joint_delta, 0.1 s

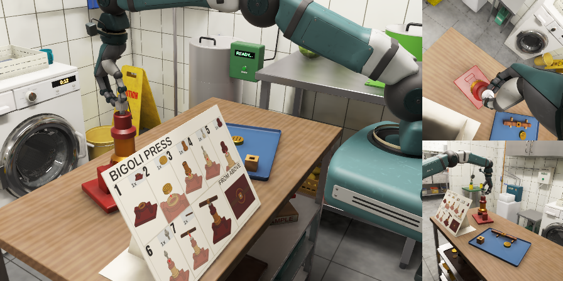R joints -17 59 40 77 18, 679 218 267, -55 2 -84, 84 0 -55, 22, tips 15 28 124, 21 65 125, 4 67 125. Torso joints 725. Base. Camera -86 809 617, 56 -70 -44, -78 -63 3

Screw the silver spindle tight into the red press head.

R512456585470779485t501517495i499489497m500492497 B500500500
